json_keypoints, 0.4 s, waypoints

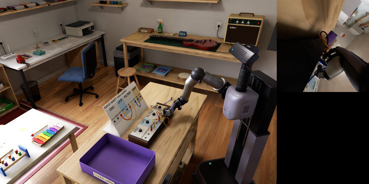R 525 -203 73, 91 -29 -28, 29 96 -5, 13, tips 14 21 90, 14 57 91, 6 37 62, -8 34 55. Base. Camera 911 1057 1068, -14 -84 -52, -98 18 -4
{"arm": {"points": [415.7, -167.9, 106.8, 520.5, -218.9, 73.6, 530.2, -187.1, 72.1], "thumb": [14.3, 21.1, 90.4], "index": [14.2, 57.3, 91.3], "middle": [5.7, 36.7, 61.7], "ring": [-8.1, 34.0, 54.8]}, "base": [0.0, 0.0, 0.000]}

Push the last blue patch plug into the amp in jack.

{"arm": {"points": [397.6, -164.1, 121.1, 502.5, -214.3, 87.2, 511.9, -182.3, 85.5], "thumb": [14.8, 20.5, 89.9], "index": [14.3, 56.9, 91.1], "middle": [5.7, 36.3, 61.3], "ring": [-8.1, 33.7, 55.6]}, "base": [0.1, 0.2, 0.000]}
